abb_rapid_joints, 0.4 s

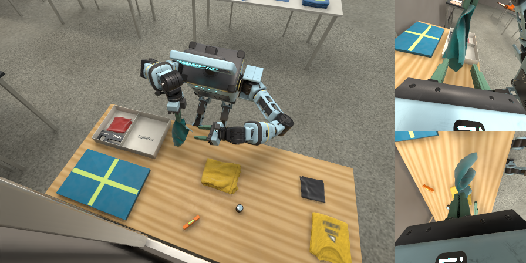R joints 160 9 -89 60 115 -102 136, 552 -34 379, 17 12 -98, -97 -15 -19, 2. L joints 124 44 -71 94 136 -57 -44, 543 63 291, 0 -92 -38, -100 0 1, 53. Torso joints 314. Base. Camera 1046 248 1136, -50 -19 -84, -33 94 -2
T_ROB_R: MoveAbsJ [159.9,9.4,-88.6,59.9,115.0,-102.2,136.5], vmax, fine, tool0;
T_ROB_R: g_MoveTo 2.2;
T_ROB_L: MoveAbsJ [124.3,43.5,-70.5,94.0,136.3,-57.2,-44.2], vmax, fine, tool0;
T_ROB_L: g_MoveTo 52.8;
Set_torso [314.2];
Set_base [0.0,0.0,0.0];

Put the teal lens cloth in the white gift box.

T_ROB_R: MoveAbsJ [160.0,9.3,-88.6,59.8,115.0,-102.3,136.5], vmax, fine, tool0;
T_ROB_R: g_MoveTo 0.5;
T_ROB_L: MoveAbsJ [124.3,39.5,-73.0,94.6,134.3,-52.0,-42.8], vmax, fine, tool0;
T_ROB_L: g_MoveTo 49.8;
Set_base [-0.1,0.0,0.0];
